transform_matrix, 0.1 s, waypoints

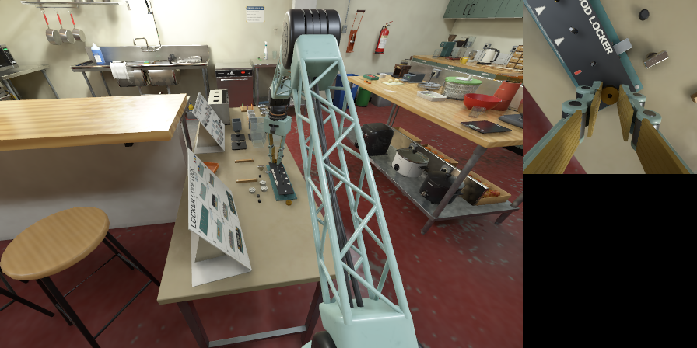R 870 -414 58, 0 0 -100, 86 52 0, 25. Base. Head -31 36. Camera 55 165 680, 69 -41 -59, -51 -86 0
matrix: -0.515 0.857 -0.003 0.870 0.857 0.515 0.000 -0.414 0.002 -0.003 -1.000 0.058; gripper: 0.025
base: 0.000 0.000 0.000
head: -0.538 0.628

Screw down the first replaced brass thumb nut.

matrix: -0.514 0.858 -0.003 0.871 0.858 0.514 0.000 -0.413 0.001 -0.002 -1.000 0.059; gripper: 0.000
base: 0.001 -0.001 0.001
head: -0.544 0.631
